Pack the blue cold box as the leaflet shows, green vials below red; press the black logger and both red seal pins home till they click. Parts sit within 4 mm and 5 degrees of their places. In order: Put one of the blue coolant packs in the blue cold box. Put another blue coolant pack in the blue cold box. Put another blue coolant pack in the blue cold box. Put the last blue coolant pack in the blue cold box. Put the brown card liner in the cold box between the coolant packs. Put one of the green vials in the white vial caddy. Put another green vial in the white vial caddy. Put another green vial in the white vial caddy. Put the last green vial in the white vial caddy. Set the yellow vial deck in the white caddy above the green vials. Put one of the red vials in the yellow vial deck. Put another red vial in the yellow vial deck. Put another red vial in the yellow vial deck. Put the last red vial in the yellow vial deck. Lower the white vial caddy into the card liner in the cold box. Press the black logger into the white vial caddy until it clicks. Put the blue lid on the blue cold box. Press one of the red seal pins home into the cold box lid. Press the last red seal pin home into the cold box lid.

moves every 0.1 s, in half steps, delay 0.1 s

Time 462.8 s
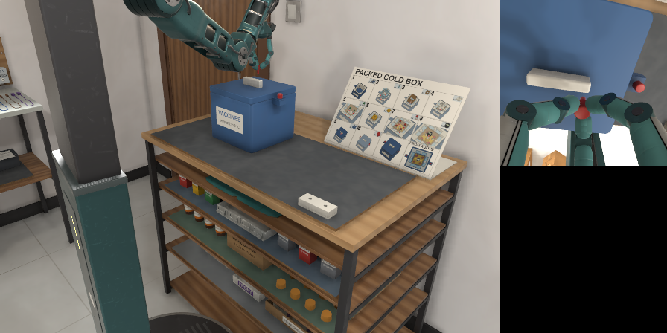C526 R508573604503600494542493409010t500486650i510506651m487507651e488553545

R430508586502476501500i464484469m539480464
R429518582503476499500i464484469m539480464
R430528576503476499500i464484469m539480464
R440538560502480501500i463484469m539480464
R453542544502484501500i463484469m539480463
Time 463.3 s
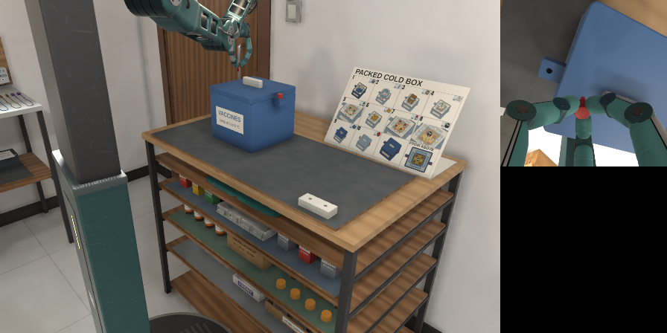C526 R490576626504600494560493420010t500486650i510506651m487507651e478540556

R471536525503488499500i463484469m540480463
R484526513503492499500i463484469m540480463
R493514506i463484469m540480463
R499506504i463484469m540480463
Ri463484469m540480463
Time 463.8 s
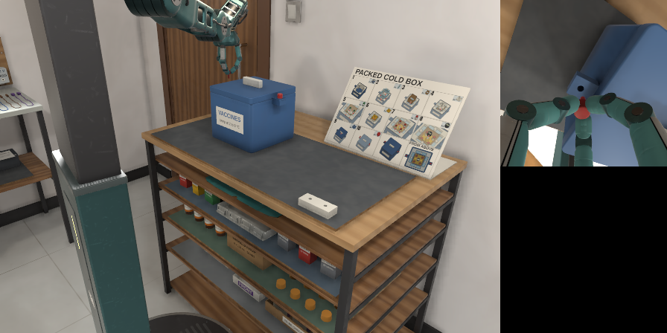C526 R482584633505600495567493426010t500486650i510506651m487507651e473535560

Rt500528482i463484469m540480463
Ri463484469m540480463
Ri463485469m540480463
Ri463485469m540480463
R501504498503500503500i463485469m540480462
R503508497506498507500i463485469m540480462
